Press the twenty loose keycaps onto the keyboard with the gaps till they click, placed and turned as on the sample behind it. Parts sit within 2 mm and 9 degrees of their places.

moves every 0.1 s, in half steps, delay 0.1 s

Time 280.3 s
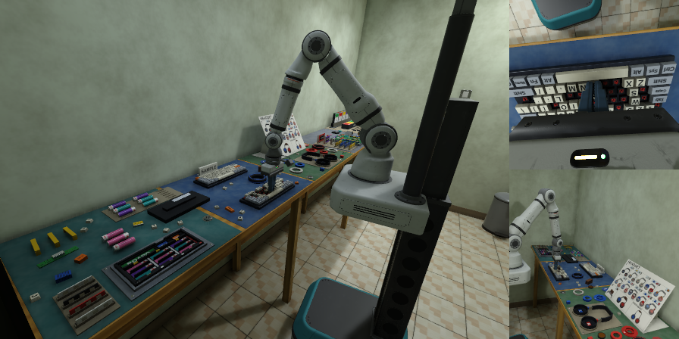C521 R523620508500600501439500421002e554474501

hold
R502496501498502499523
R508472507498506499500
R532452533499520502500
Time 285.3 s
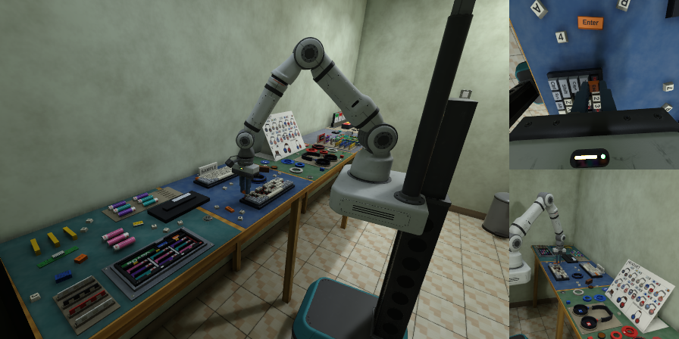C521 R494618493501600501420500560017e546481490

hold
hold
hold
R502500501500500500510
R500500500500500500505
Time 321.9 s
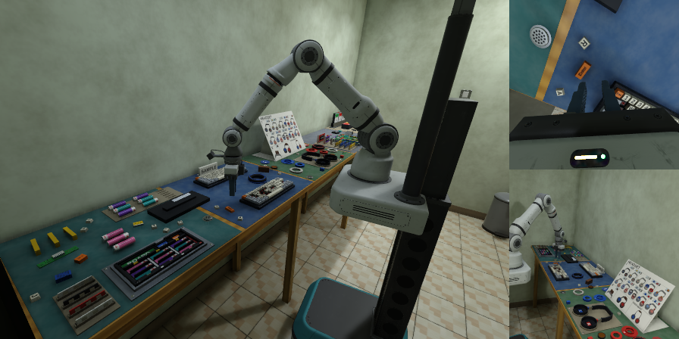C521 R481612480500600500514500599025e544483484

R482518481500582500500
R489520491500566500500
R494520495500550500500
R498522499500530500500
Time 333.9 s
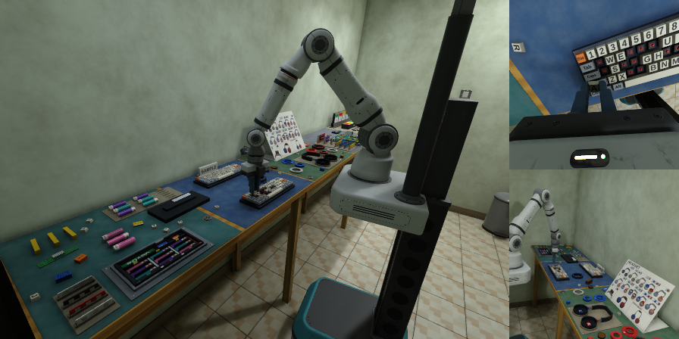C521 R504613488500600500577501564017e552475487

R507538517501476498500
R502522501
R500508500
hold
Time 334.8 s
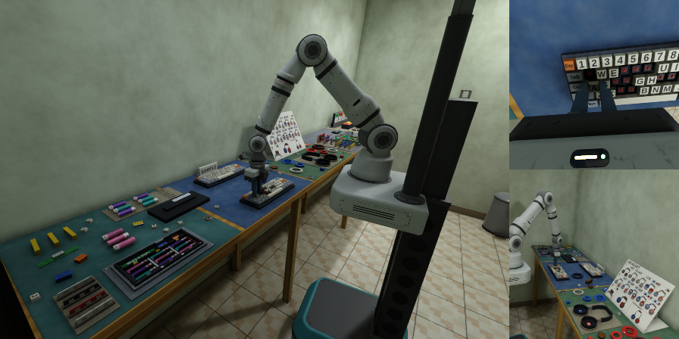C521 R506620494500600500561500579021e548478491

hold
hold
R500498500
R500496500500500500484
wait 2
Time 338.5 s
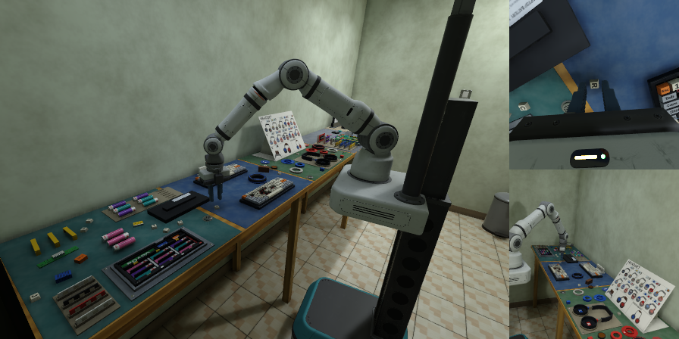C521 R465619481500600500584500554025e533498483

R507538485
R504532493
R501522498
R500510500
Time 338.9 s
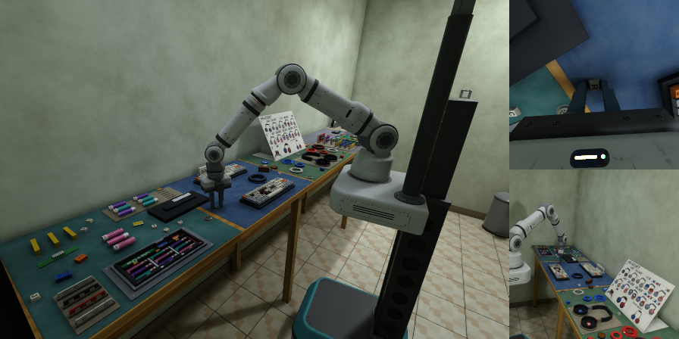C521 R466627478500600500585500553025e531501482

hold
hold
R502500501500500500490
hold
hold
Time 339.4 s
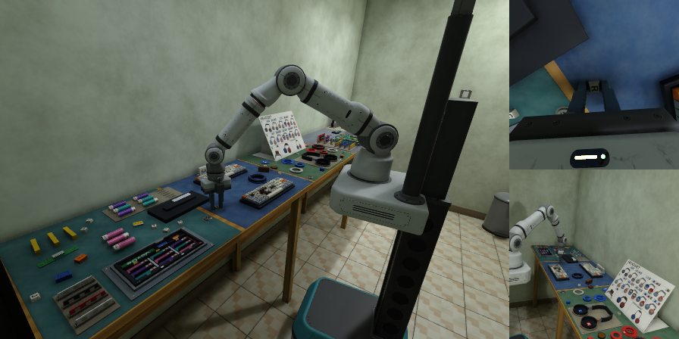C521 R466628478500600500585500553023e531502482

R500500500
hold
hold
R500478500500496500491
R503454503500490500500
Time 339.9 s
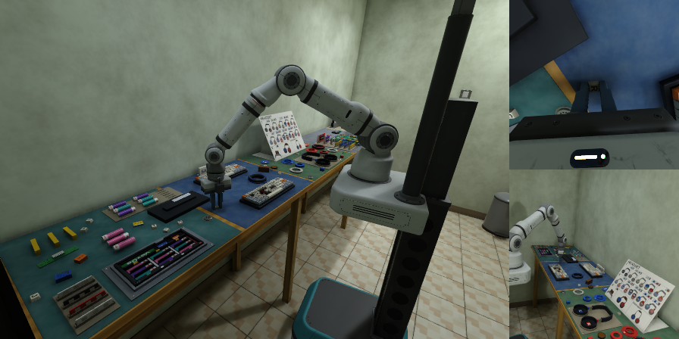C521 R466628478500600500585500553017e531502482

R513432509500472500500
R528428519500450500500
R551442533498428499500
R570466548498414499500
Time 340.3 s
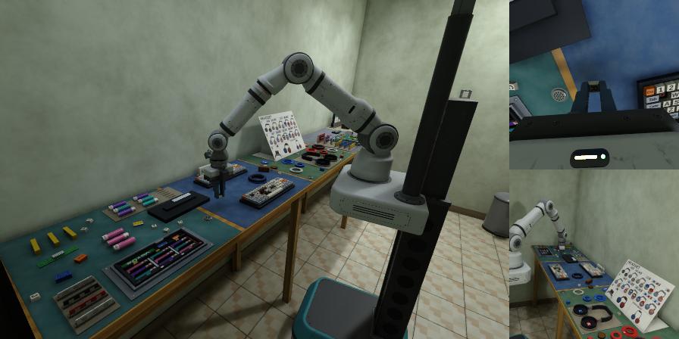C521 R470614481499600500567500574017e536493483

R580486554500408500500
R583496557500408500500
R585500558500408500500
R585500558500406500500
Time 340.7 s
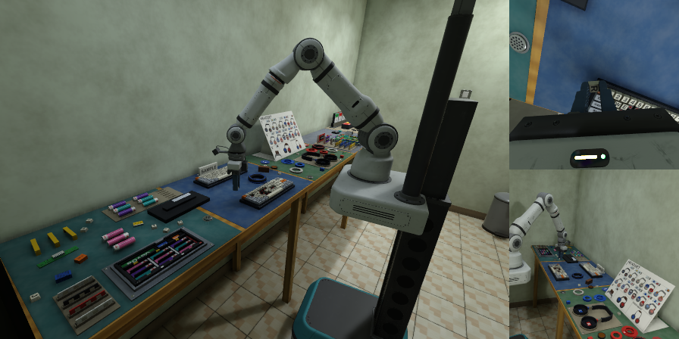C521 R487611492499600500508500600017e545481489

R585502558501406498500
R582506555501408498500
R568520546500414500500
R554532536500426500500
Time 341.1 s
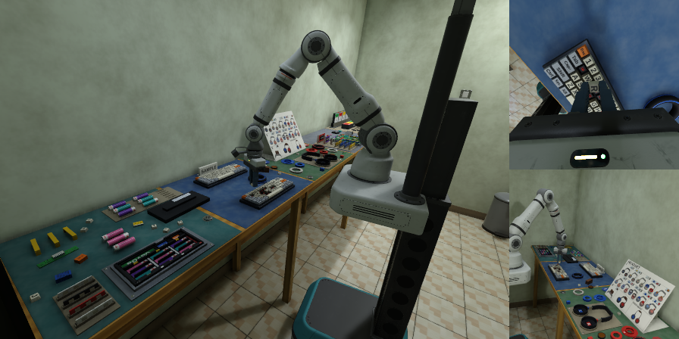C521 R503612503500600500450500587017e553475496

R530538521500450500500
R512534508500474500500
R502522501500490500500
R500508500
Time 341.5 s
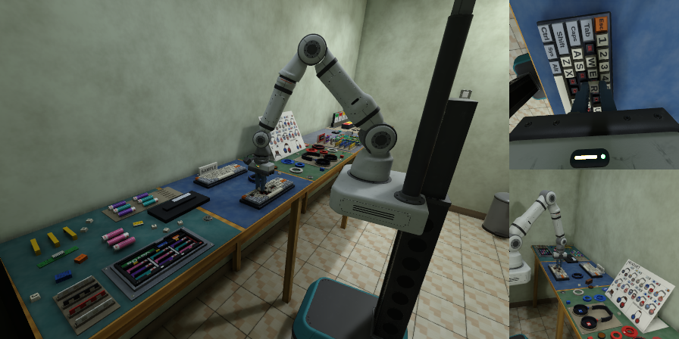C521 R511619507500600500421500561017e551477500

hold
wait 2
R498500499
hold
hold
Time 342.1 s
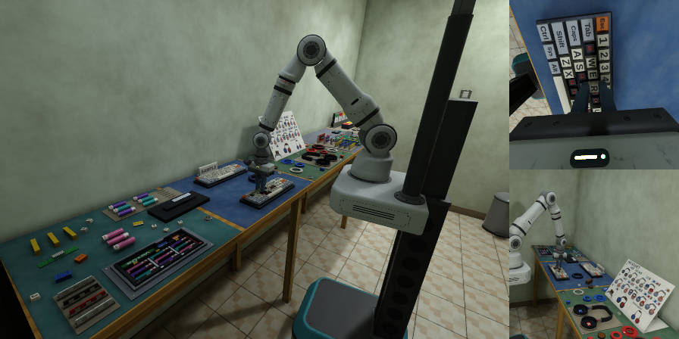C521 R510620507500600500421500561017e550477500

hold
R500500500500500500510
R500500500500500500505
hold
hold
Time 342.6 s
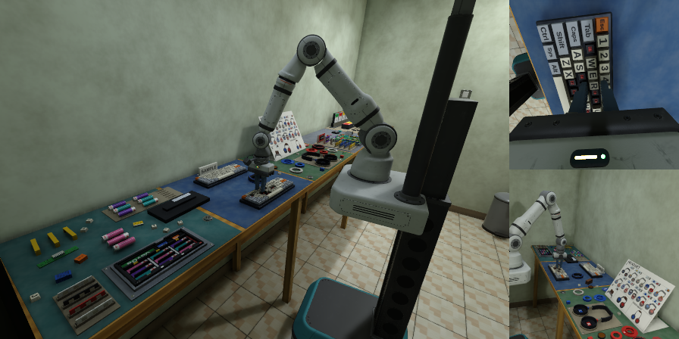C521 R510620507500600500421500561022e550477500

hold
hold
R500498500
R500496500500500500484
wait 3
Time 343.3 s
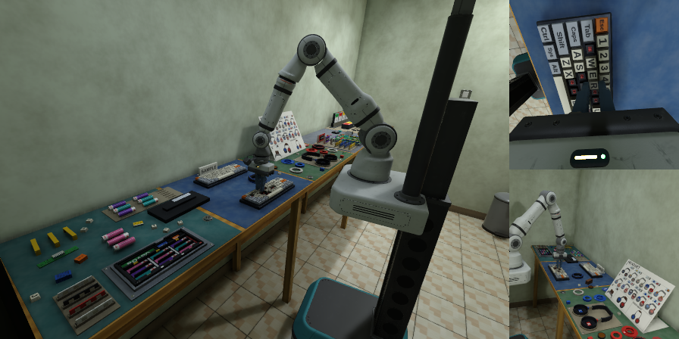C521 R510619507500600500421500561009e551477500

hold
R500506500
R500514500
R500516500
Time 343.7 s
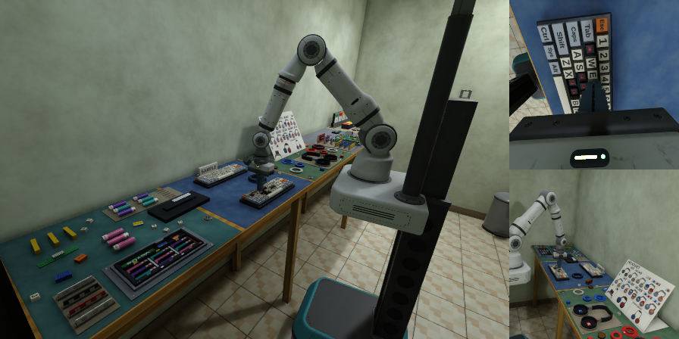C521 R510620507500600500421500561001e550477500

R500518500
R500520500
R500522500
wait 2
R502500501501500498523
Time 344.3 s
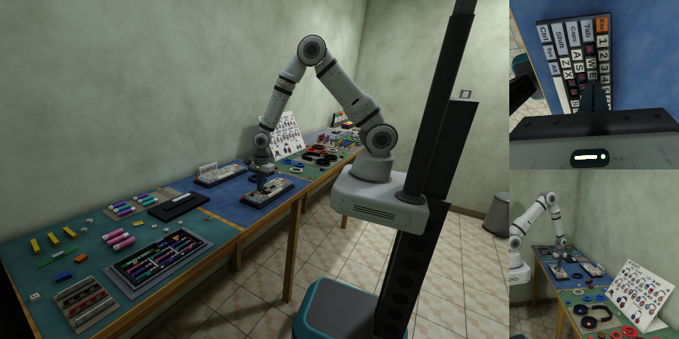C521 R510620507499600500421500561002e550478500

R503476508
R514454536500502500500
R527446569
R538466597500504500500
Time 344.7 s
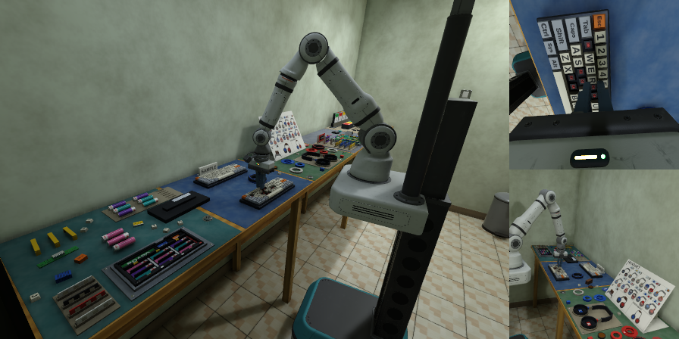C521 R511615510500600500421500561015e554474501

R542488610500506500500
R542498616500506500500
R542500616500504500500
R542500616501504498500
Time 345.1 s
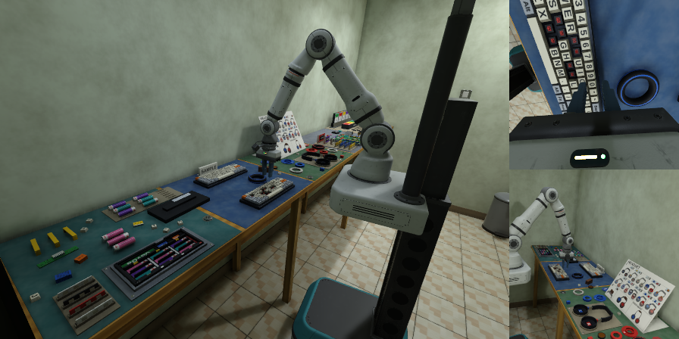C521 R520611532500600500423500564025e562471513

R542500616501506498500
R543500615500506500500
R543504615502506501500
R539514605
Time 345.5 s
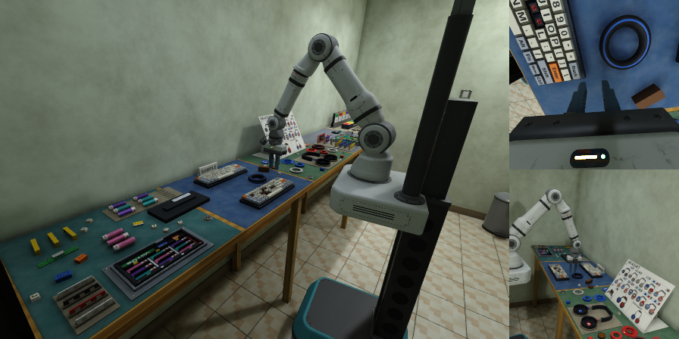C521 R530611557500600499426500567025e568473527

R533528587501504498500
R519536554
R507538522
R500524503
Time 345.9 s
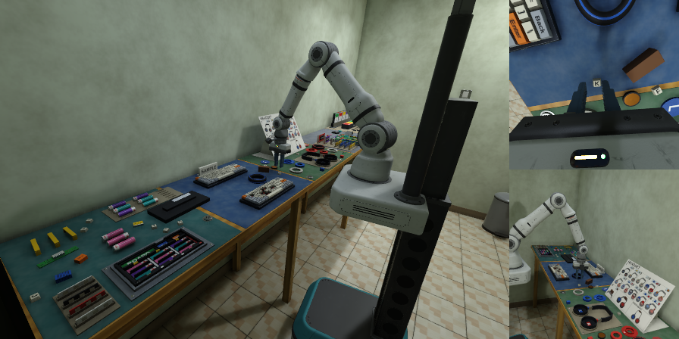C521 R537616575500600499428500569025e570478539

hold
R500500500
hold
R502502501
R508516509500502500500
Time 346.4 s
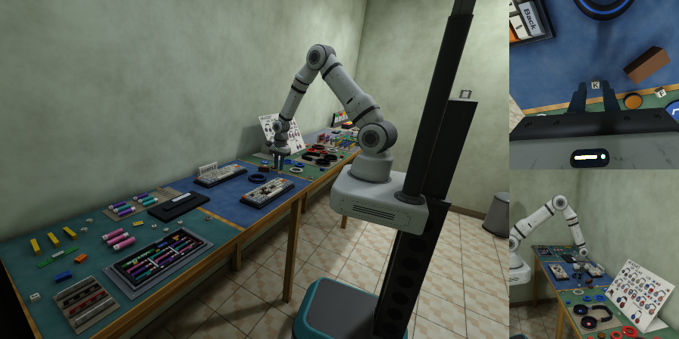C521 R537619575500600500428500569025e569480540

R512532516500504500500
R509540514
R505536507500502500500
R502524501
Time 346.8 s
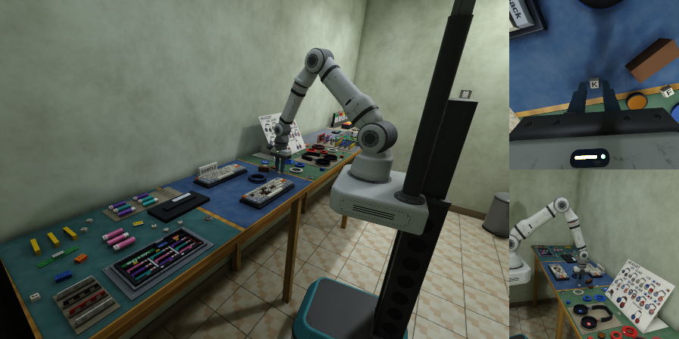C521 R539625578500600500429500570025e568484544

R503512500
hold
hold
hold
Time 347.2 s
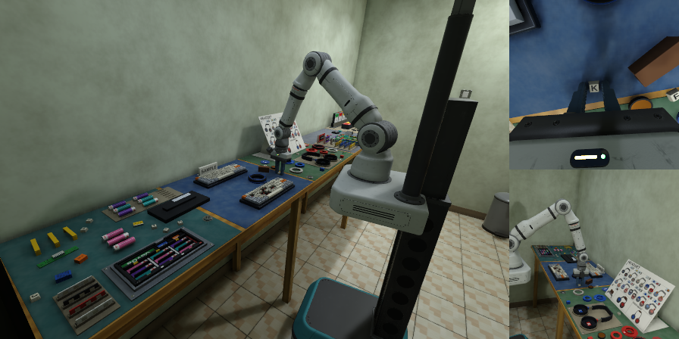C521 R539628578500600500429500571025e567486546

R500502500500500500490
hold
hold
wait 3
R503476497498502499491
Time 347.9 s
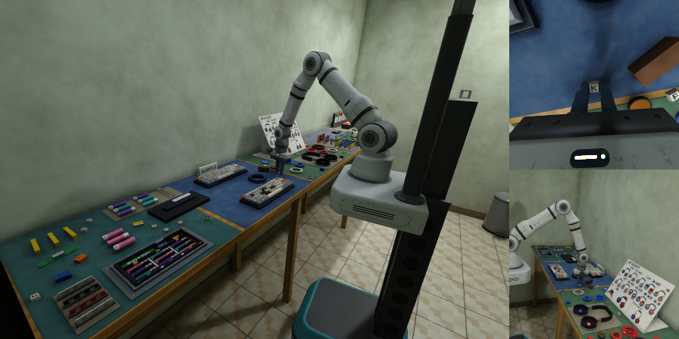C521 R539628578500600500429499570017e567486546

R501450493498508499500
R495424472500528500500
R490418444500550500500
R482442411501566498500
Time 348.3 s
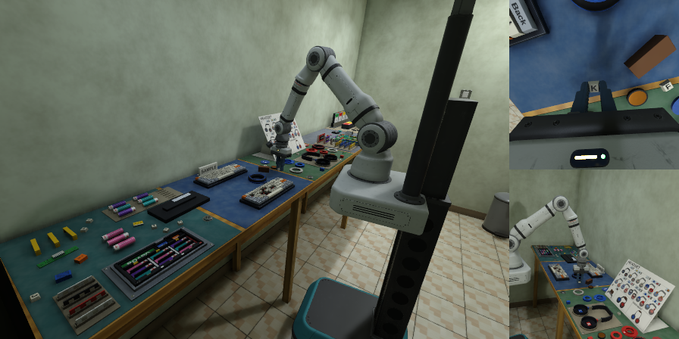C521 R539619576500600500436500577017e570480540

R476474387500576500500
R474496374498580499500
R476500373498582499500
R476500373500582500500
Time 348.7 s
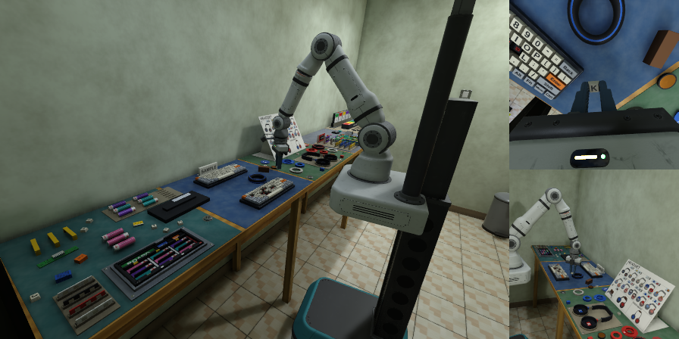C521 R534611554500600501483499599017e569471525

R476502376500582500500
R478518385499578502500
R480532401499570502500
R487542439497548500500
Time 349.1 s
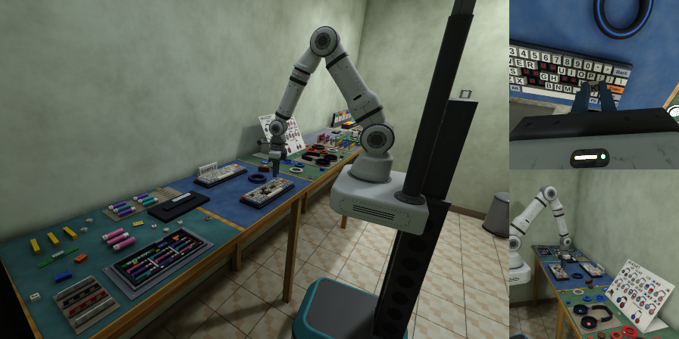C521 R528612528500600501541499591017e564469511

R495542475498524499500
R498528496
R500510500500502500500
hold
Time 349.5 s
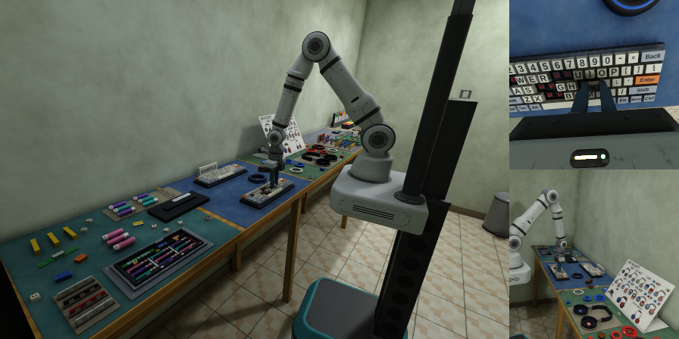C521 R526620520501600500560500580017e557474509

hold
hold
R499500502
hold
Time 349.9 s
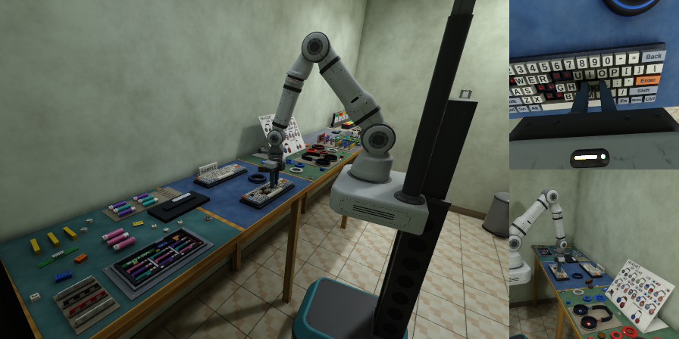C521 R527620520500600500561500580017e557474509

hold
hold
R500500500500502500510
R500500500500502500505
hold
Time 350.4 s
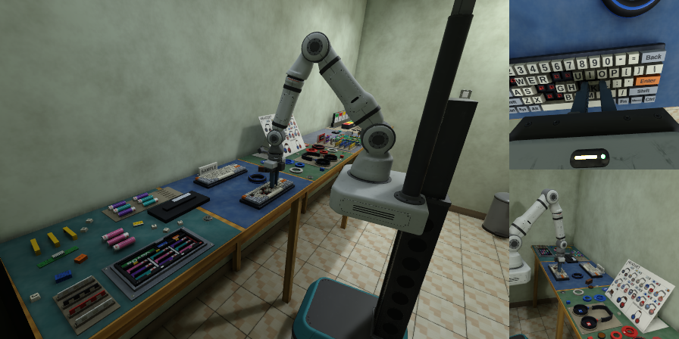C521 R526620520500600500561500579017e557474509

hold
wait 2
R502498501
R502496501500500500484
hold
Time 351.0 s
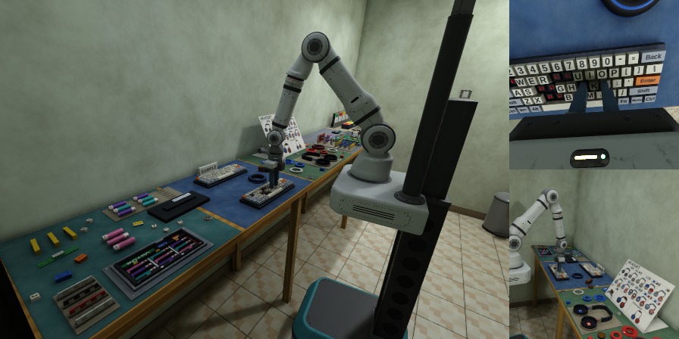C521 R526620520500600500561500579022e557474509

hold
hold
hold
R501506498
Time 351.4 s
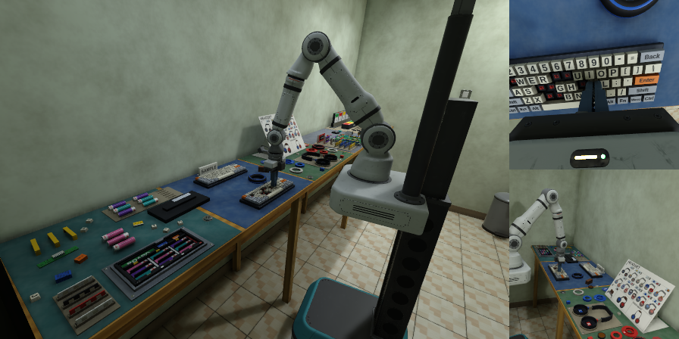C521 R526619520500600500561500579002e557474509

R500514500
R500516500
R500518500
R500520500
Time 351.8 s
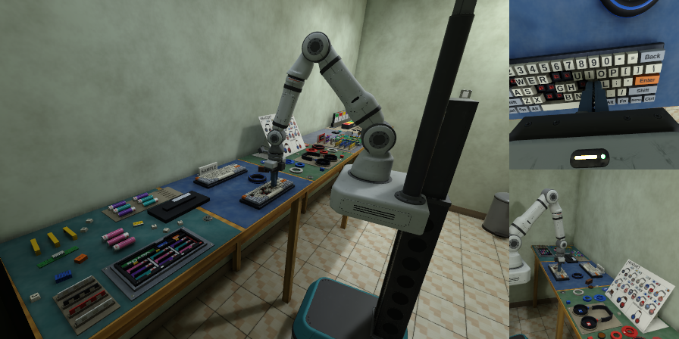C521 R527620520500600500561500579002e557474509

R498520499
hold
hold
R500498500497498500523
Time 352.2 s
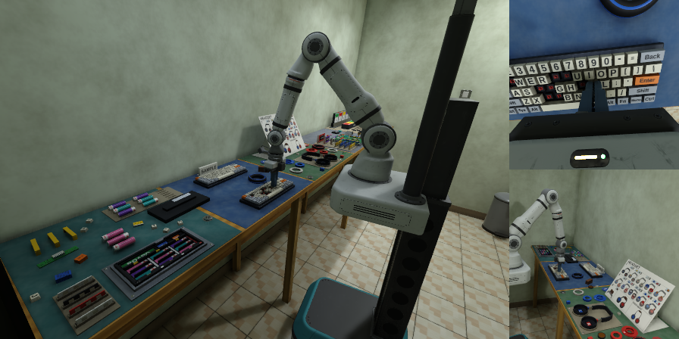C521 R527620520500600501561499579002e556474509

R499470502
R498428511499496502500
R500402527500492500500
R497420564500488500500
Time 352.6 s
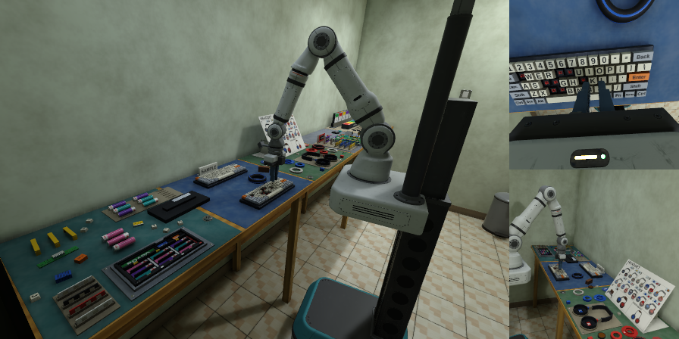C521 R526610522500600500559500581018e562469508

R494452598500484500500
R491478620500484500500
R493492624500482500500
R492500625500482500500
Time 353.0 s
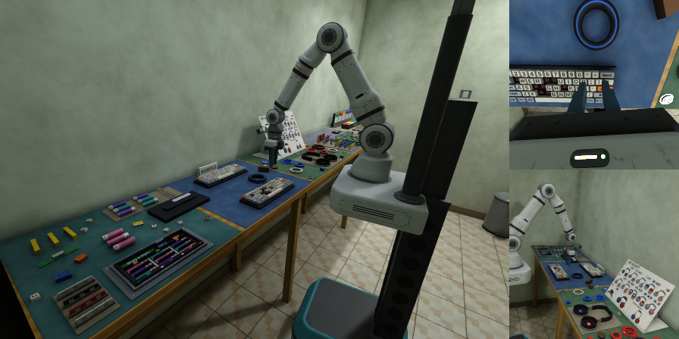C521 R526601543500600500550500587025e571465514

R490502627500482500500
R492502628500482500500
R493500627503482500500
R495500625503482500500
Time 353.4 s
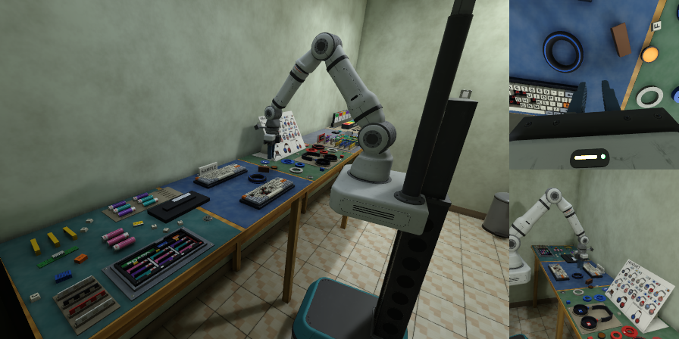C521 R525601570500600499538501593025e571471528

R493504624502482501500
R492514623502482501500
R492528615502482501500
R493556584501484498500
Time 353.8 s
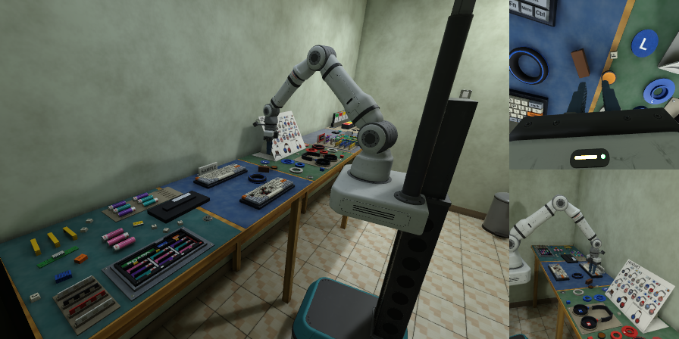C521 R524602593500600500527501596025e570481541

R496580550501488498500
R499576520
R500552506502498501500
R500524500
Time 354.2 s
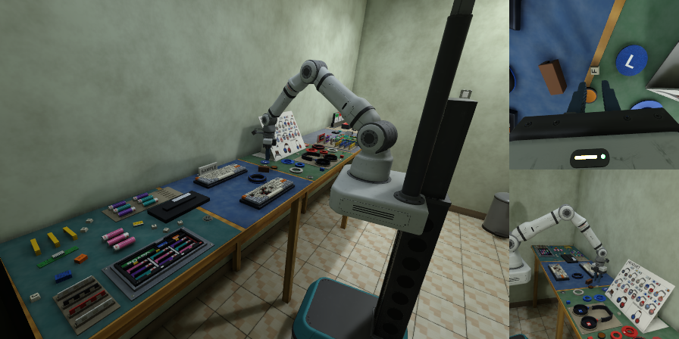C521 R523617605501600500518500598025e566494552

hold
hold
hold
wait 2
R497492497500496500500
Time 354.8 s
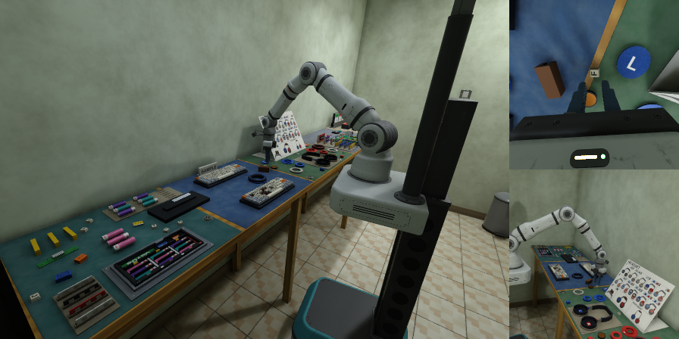C521 R523619605500600500518500598025e565496553

R493484496500490500500
R491486495500472500500
R493494496500450500500
R494500498500430500500
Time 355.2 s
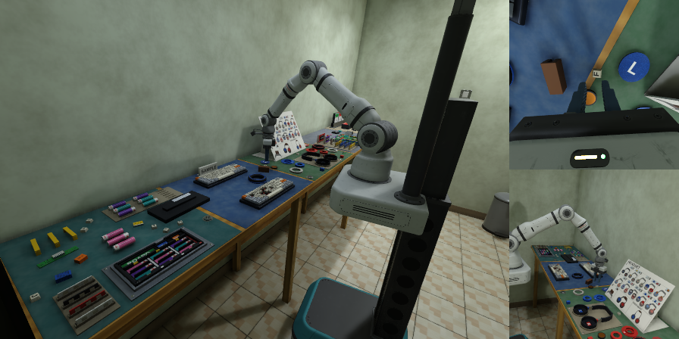C521 R522617605500600500503500600025e565495552

R493502496499418502500
R493502496499414502500
R494502498502414501500
R496504499502414501500
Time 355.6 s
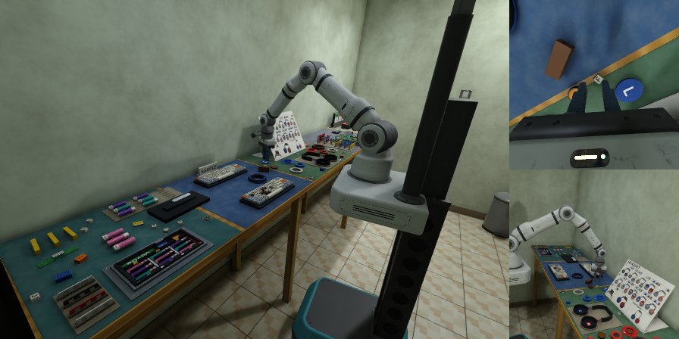C521 R520617604500600500447500585025e564495552

R497504497500414500500
R498506499500418500500
R500506500500428500500
R501508498500450500500
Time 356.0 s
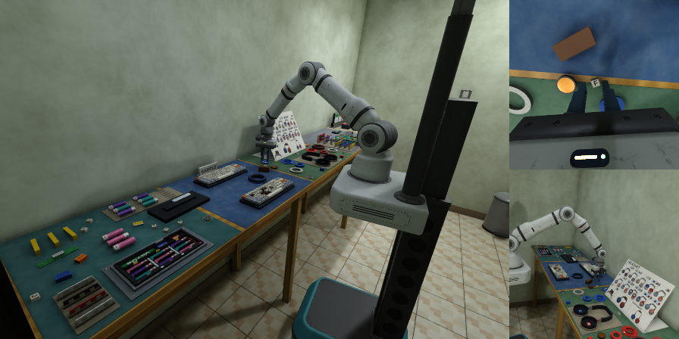C521 R520618604500600500411500545025e563496552

R500508500500474500500
R500506500500490500500
hold
hold
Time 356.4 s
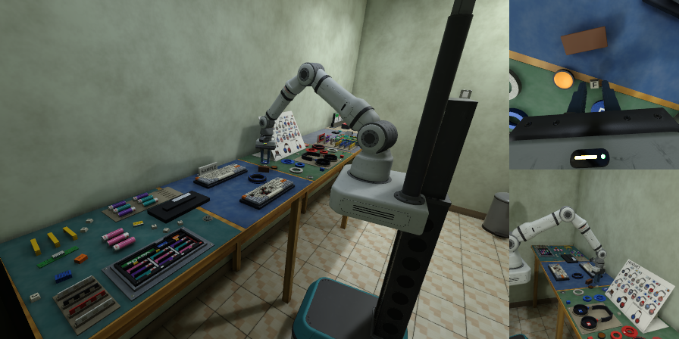C521 R520619604500600500402500522025e563497552

R503516508500504500500
R507534517500506500500
R505542515
R502534507
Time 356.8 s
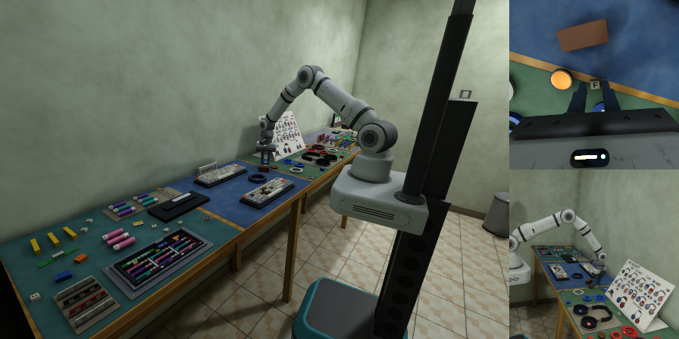C521 R520624606500600500403500524025e563500554

R502522501
R502510501
R502506501500502500500
hold
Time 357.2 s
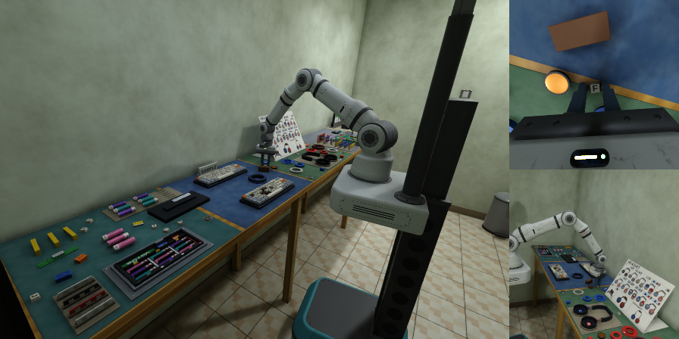C521 R520628606500600500403500524024e562503556

R502506501500500500490
hold
hold
hold
